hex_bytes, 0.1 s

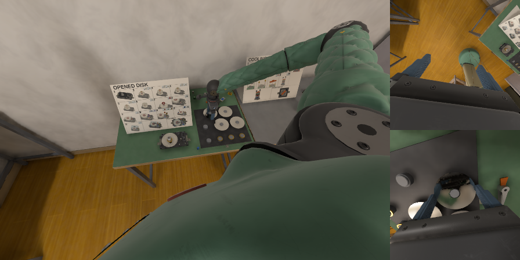R 108 742 605, 0 100 0, -15 0 99, 94. L -680 127 86, 0 100 0, 85 0 52, 110. Base. Head -32 58. Camera 769, 0 85 53, 100 0 0

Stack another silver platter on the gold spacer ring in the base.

8167EB7888008008003C4800800800800800800000800800800800800
